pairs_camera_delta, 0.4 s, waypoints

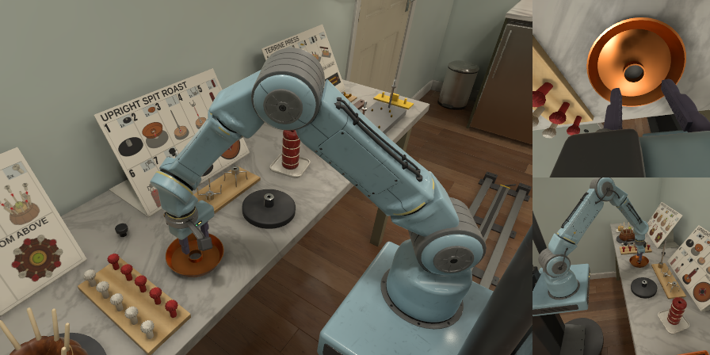R -184 162 895, 0 81 59, 62 -46 64, 51. Base. Camera 722, 1 -80 -60

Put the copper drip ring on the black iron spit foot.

position x=-1 y=+29 z=+25
